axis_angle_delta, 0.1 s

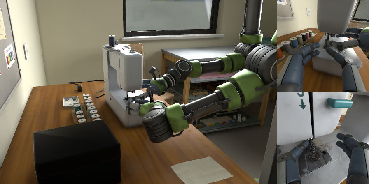R 597 -174 106, 92 -24 -31, -20 -96 18, 73, tips 0 -46 145, 12 44 147, -12 44 146. L 602 -60 106, 42 -90 -11, -91 -42 0, 16, tips 0 17 145, 12 -16 146, -12 -16 146. Base. Camera 721 726 433, -16 -93 -34, -99 17 0

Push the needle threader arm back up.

right position: 0.2 0.1 -0.2; rotation: -0.89 0.41 -0.18 0.2; gripper: 7.2; thumb: 0.0 0.1 0.0; index: 0.0 0.0 0.0; middle: 0.0 0.0 0.0
left position: 0.0 0.0 0.0; gripper: 1.6; thumb: 0.0 0.0 0.0; index: 0.0 0.0 0.0; middle: 0.0 0.0 0.0
base: 0.0 0.0 0.0
